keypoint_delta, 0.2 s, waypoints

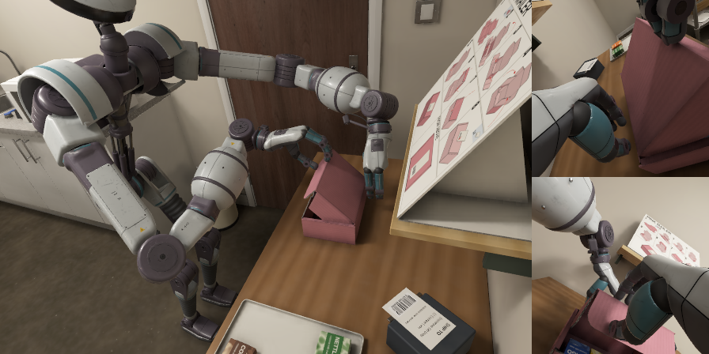R 74 565 854, 64 72 -27, 66 -69 -29, 40, tips 21 27 153, 30 88 154, 6 88 154. L 223 665 800, 2 100 -5, 23 5 97, 24, tips 21 -35 153, 30 -80 155, 6 -80 154. Base. Camera 1576, -9 58 81, 99 16 0

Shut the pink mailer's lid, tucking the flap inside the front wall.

R500501499498503502504497499t500500500 L500502499498500504496499495t500500500i501499500 B500500500
